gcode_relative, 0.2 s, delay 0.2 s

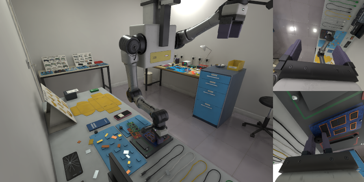R 325 -232 839, 0 0 -100, -98 21 0, 23. L 508 -52 1435, 0 0 -100, 0 -100 0, 94. Base. Camera 752 -704 1449, -74 54 -40, 59 80 -2

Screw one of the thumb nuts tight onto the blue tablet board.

T1 G91 G1 X-0.3 Y-0.2 Z0.0 A0.0 B0.0 C-2.7 S12.6
